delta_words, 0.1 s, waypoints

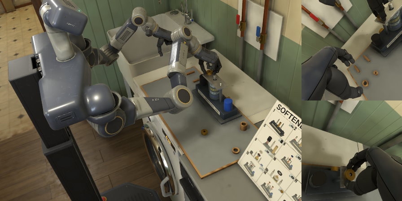R 155 814 1135, 0 100 0, 100 0 -6, 25, tips 13 28 124, 24 67 125, 6 68 126, -10 40 61, -21 40 55. L -23 774 1280, 0 100 0, -99 0 -12, 60, tips 15 -9 124, 24 -84 125, 7 -85 126, -10 -40 66, -21 -40 59. Base. Camera 1839, -9 64 76, 99 15 0

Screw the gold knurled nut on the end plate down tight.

R down 1 near 2 ccw 47 open 5t501497500i500503500m500502500r500500500l500500500 L near 1 tipaway 0t500500500i500500500m500501500r500500500l499500500 B500500500
